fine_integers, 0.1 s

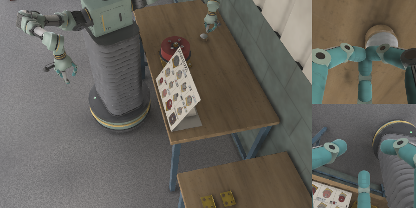R 443 -428 324, 1 0 -100, -93 36 0, 50, tips 0 -33 147, 28 16 147, -28 17 146. L 289 657 71, 0 0 -100, 52 -85 0, 0, tips 0 9 141, 6 -2 139, -5 -1 137. Base. Camera 1621 -578 1518, -52 31 -80, 51 86 0
44326,-42752,32381,-17668,25885,-4,5003,0,-3339,14661,2838,1636,14660,-2845,1652,14635,28853,65656,7091,30221,8543,-1,0,0,949,14050,585,-187,13857,-495,-96,13730,0,0,0

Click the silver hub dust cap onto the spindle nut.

44330,-42766,32379,-17661,25873,2,5033,0,-3373,14698,2865,1602,14679,-2846,1674,14651,28857,65705,7122,30223,8543,-20,1274,0,1049,14650,1285,-787,14657,-1295,-796,14630,-15,2,2
